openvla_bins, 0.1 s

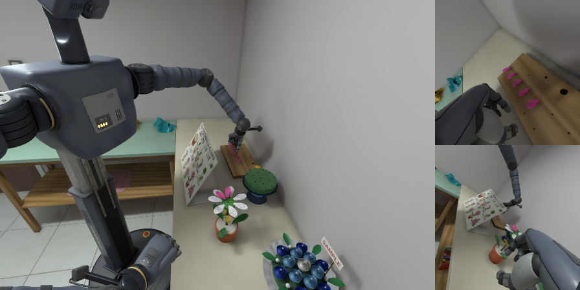R -144 304 540, 12 56 82, 37 -79 49, 18, tips 15 24 124, 15 70 125, 6 44 74, -10 40 66, -22 39 59. L 117 24 1186, -10 90 42, 14 43 -89, 13, tips 15 -27 125, 15 -66 126, 6 -43 74, -9 -40 66, -21 -39 59. Base. Camera 802, 5 -84 -53

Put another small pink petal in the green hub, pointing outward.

128 128 128 128 128 128 46 128 128 128 128 128 128 128 128 128 128 128 128 128 128 128 126 124 145 140 132 114 34 128 128 128 128 128 128 128 128 128 128 128 128 128 128 128 128 128 128
